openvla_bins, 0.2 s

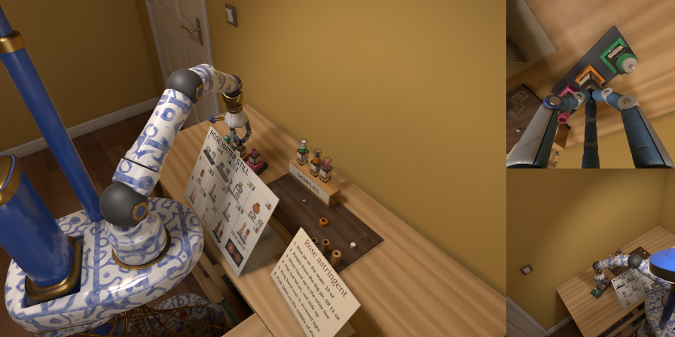R -56 -112 1402, 7 72 69, 42 -65 63, 7, tips 0 -9 146, 10 6 146, -12 7 146. Base. Camera 978, -4 -74 -68

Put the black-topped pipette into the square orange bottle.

128 128 128 128 128 128 13 129 124 130 132 129 130 122 131 130 128 128 128
